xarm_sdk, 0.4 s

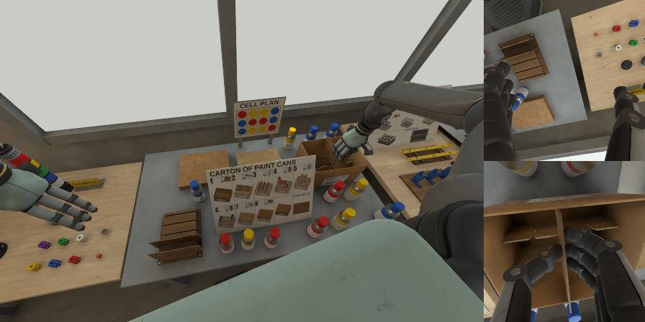R 458 -616 173, 1 14 -99, 16 98 14, 0, tips 0 -10 144, 23 6 147, 0 7 146, -23 7 146. L 440 339 375, -1 0 -100, 50 86 -1, 126, tips 0 76 145, 23 -74 147, 0 -74 147, -23 -74 147. Base. Camera 125 -27 803, 57 -21 -79, -34 -94 0
right.set_servo_cartesian([457.6, -616.2, 173.4, 171.8, -0.6, 170.9])
right.set_gripper_position(0)
right.move_thumb(0.0, -9.9, 144.3)
right.move_index(23.0, 6.2, 146.9)
right.move_middle(0.0, 6.9, 146.4)
right.move_ring(-23.0, 6.8, 146.4)
left.set_servo_cartesian([439.8, 338.9, 375.0, -179.6, -0.6, 149.8])
left.set_gripper_position(850)
left.move_thumb(0.0, 75.7, 144.9)
left.move_index(23.0, -74.0, 146.5)
left.move_middle(0.0, -74.0, 146.5)
left.move_ring(-23.0, -74.0, 146.5)
base.move(0.0, 0.0, 0.0)

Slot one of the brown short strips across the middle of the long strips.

right.set_servo_cartesian([457.1, -614.6, 164.4, 171.9, -0.2, 170.4])
right.move_thumb(0.0, -3.1, 141.1)
right.move_index(23.0, 2.0, 144.9)
right.move_middle(0.0, 3.3, 144.9)
right.move_ring(-23.0, 2.2, 144.6)
left.set_servo_cartesian([439.9, 338.8, 375.0, -179.6, -0.6, 149.8])
